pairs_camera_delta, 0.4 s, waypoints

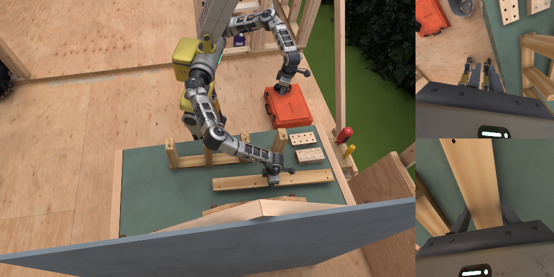R 305 207 1333, 4 52 85, 7 85 -52, 63. L 375 -237 1334, 4 52 85, -42 78 -46, 18. Base. Camera 1317, -4 -52 -85

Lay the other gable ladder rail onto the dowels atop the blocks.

R: position x=-3 y=-39 z=-63 rotation rx=-0.8 ry=-9.2 rz=-15.3 grip=-16 | L: position x=+0 y=+0 z=+0 | base forward=+0 left=+0 turn_left=+0.0
